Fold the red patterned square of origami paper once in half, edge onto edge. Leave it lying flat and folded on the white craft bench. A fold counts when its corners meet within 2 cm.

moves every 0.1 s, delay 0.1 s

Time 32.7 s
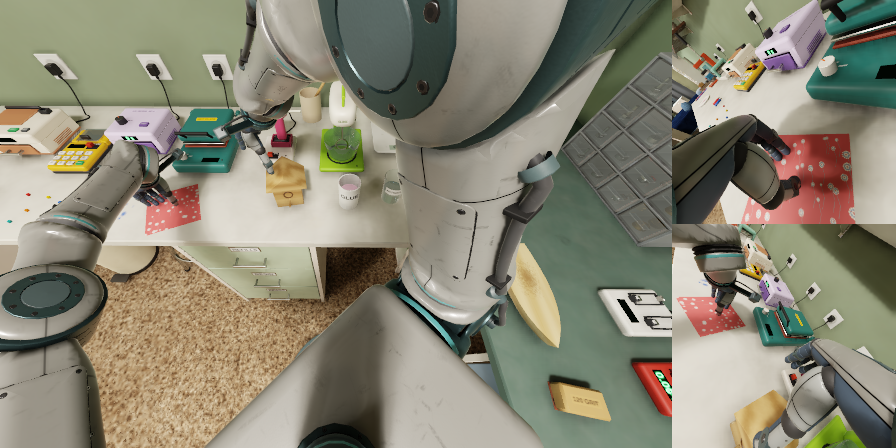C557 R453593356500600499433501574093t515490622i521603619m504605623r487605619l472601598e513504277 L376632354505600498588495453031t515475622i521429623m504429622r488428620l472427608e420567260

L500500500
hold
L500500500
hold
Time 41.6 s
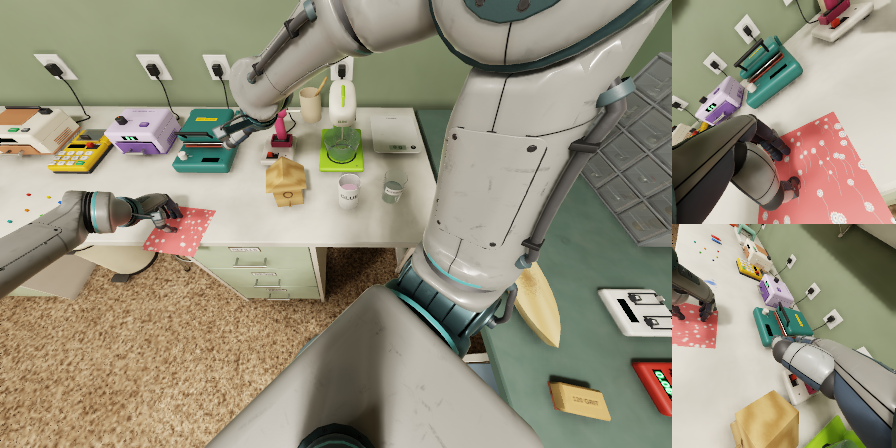C557 R453593356500600499433501574046t550583573i527639594m504650597r482641593l461621581e527503290 L388632334500600499517500401032t515476622i521429623m504429623r488428620l472427608e396555229

Re516503516
Re517504517
Rt500501500e518506519
R499500500t500501499e520508521 Lt501500501
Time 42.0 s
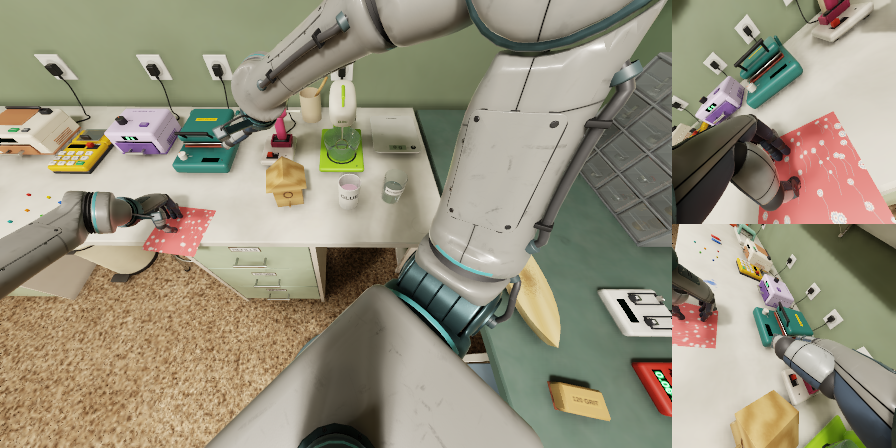C557 R453594356501600499433501574046t550583573i527639594m504650597r482641593l461621581e535504297 L388632334500600500517500401032t515476622i521429623m504429623r488428620l472427608e396555229

Re522511523
Rt499500498e523514526
R500500501e524517528
Rt499500498e523521529
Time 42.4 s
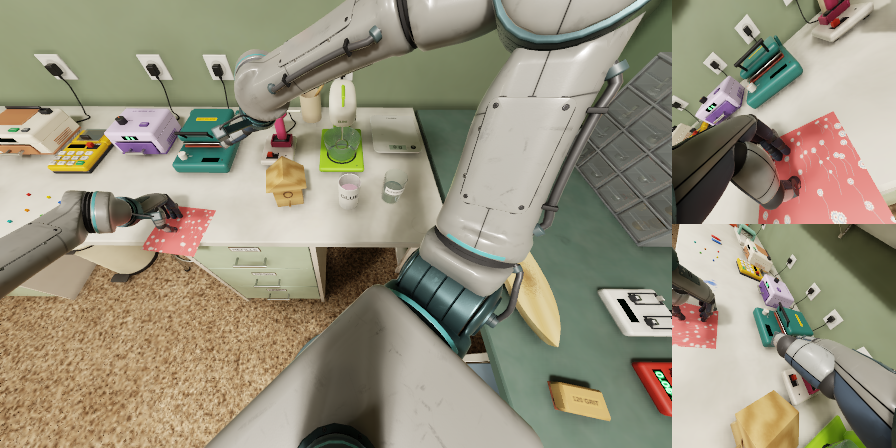C557 R453593356501600499433501574045t549584571i527639594m504650597r482641593l461621581e544510309 L388632334500600499517499401032t515476622i521429623m504429623r488428620l472427608e396555229

Rt501500500e523526530
R499500501500499501500t501500501e522530531
R499500501t501500502e519532530
R496502496e509523521 L499499500500498500500
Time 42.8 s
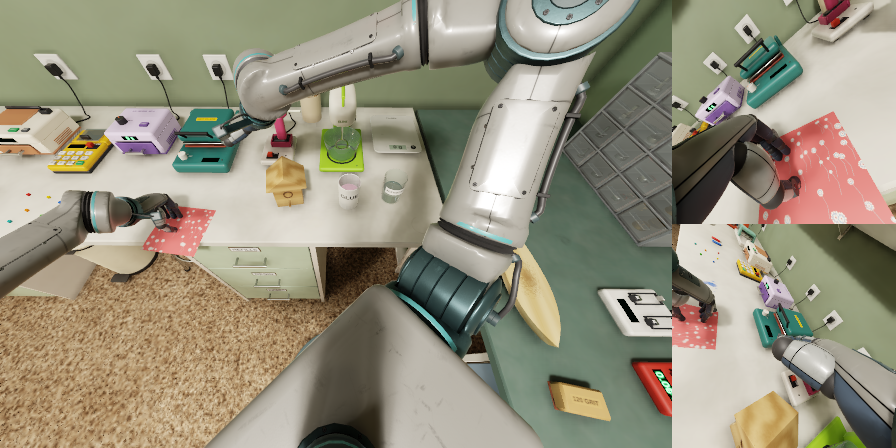C557 R453593356500600499432501574045t550584572i527639594m504650597r482641593l461621581e553523321 L388632334500600499517499401032t515476622i521429623m504429623r488428620l472427608e396555229

R491505489501500501500e497508508 L499491498500496500500
R483507479502499502500e486494498 L497481492500494500500
R476510470503498502500e477487494 L496474484501493500500t500500499
R472513465504498503500e470485492 L495477477505496501500
